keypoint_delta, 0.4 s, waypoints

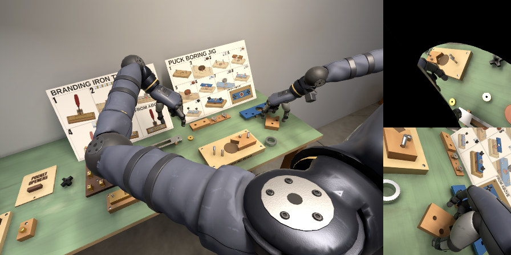R 311 534 626, 0 100 0, -94 0 34, 46, tips 15 5 125, 15 88 126, 6 44 75, -10 40 66, -21 39 59. L -105 421 506, 0 100 0, -96 0 28, 42, tips 15 -8 124, 15 -85 126, 7 -43 74, -10 -40 66, -21 -40 60. Base. Camera 1454, -6 67 74, 100 9 0

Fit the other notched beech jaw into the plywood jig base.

R501521501493500501505499496t500505500i500495500m500500500r500500500l499500500 L500500500495500502504500499t500500500i500499500m500500499r500500499l500500500 B500500500
